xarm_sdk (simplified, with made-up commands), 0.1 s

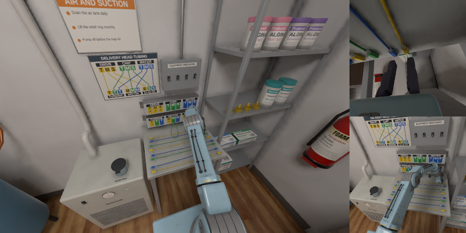R 728 -298 50, -1 -53 -85, 100 -2 0, 22. Camera 24 160 735, 77 -23 -59, -29 -96 0
arm.set_servo_cartesian([727.6, -297.8, 50.1, 179.9, 31.9, 89.0])
arm.set_gripper_position(265)

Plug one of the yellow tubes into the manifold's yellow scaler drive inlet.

arm.set_servo_cartesian([729.1, -302.0, 44.5, 179.9, 31.9, 89.1])
